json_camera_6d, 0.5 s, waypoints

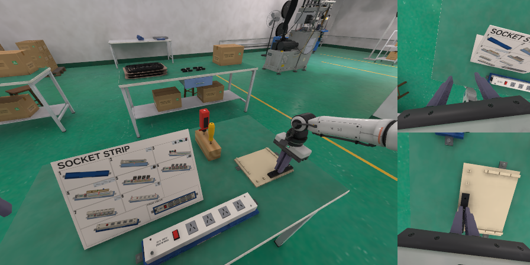R 375 168 680, 0 79 61, -39 -56 73, 8. L -398 160 254, 0 79 61, 72 -43 55, 67. Base. Camera 1390, 0 -79 -61
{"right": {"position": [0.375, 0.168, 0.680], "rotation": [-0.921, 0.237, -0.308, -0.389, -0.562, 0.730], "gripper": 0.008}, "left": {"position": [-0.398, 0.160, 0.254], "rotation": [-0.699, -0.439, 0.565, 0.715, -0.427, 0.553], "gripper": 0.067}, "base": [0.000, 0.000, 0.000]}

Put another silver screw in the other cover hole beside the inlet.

{"right": {"position": [0.344, 0.140, 0.636], "rotation": [-0.920, 0.243, -0.307, -0.391, -0.565, 0.726], "gripper": 0.000}, "left": {"position": [-0.398, 0.160, 0.254], "rotation": [-0.692, -0.443, 0.570, 0.722, -0.424, 0.547], "gripper": 0.067}, "base": [0.000, 0.000, 0.000]}
